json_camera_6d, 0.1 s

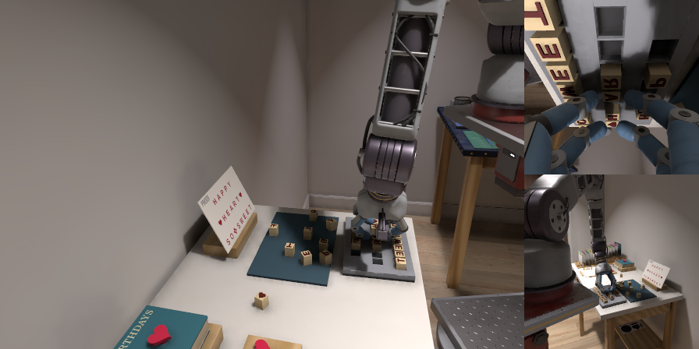R 253 118 810, 17 58 80, -97 -3 23, 25, tips 19 -20 147, 18 21 146, -18 13 145, -18 -13 145. Base. Camera 491, -6 -91 -40
{"arm": {"position": [0.253, 0.118, 0.810], "rotation": [-0.158, 0.813, -0.560, -0.973, -0.033, 0.228], "gripper": 0.025, "thumb": [0.019, -0.020, 0.147], "index": [0.018, 0.021, 0.146], "middle": [-0.018, 0.013, 0.145], "ring": [-0.018, -0.013, 0.145]}, "base": [0.000, 0.000, 0.000]}

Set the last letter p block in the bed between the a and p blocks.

{"arm": {"position": [0.252, 0.104, 0.804], "rotation": [-0.162, 0.813, -0.559, -0.972, -0.034, 0.232], "gripper": 0.027, "thumb": [0.019, -0.021, 0.147], "index": [0.018, 0.021, 0.146], "middle": [-0.018, 0.019, 0.146], "ring": [-0.018, -0.020, 0.146]}, "base": [0.000, 0.000, 0.000]}
